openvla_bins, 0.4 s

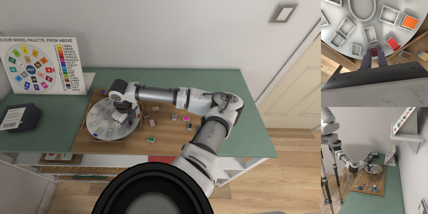R -150 74 731, -1 60 80, 52 -68 51, 18. Base. Head -7 53. Camera 669, 0 -60 -80

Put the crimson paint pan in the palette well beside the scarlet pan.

128 128 128 128 128 128 76 128 128 128 128 128
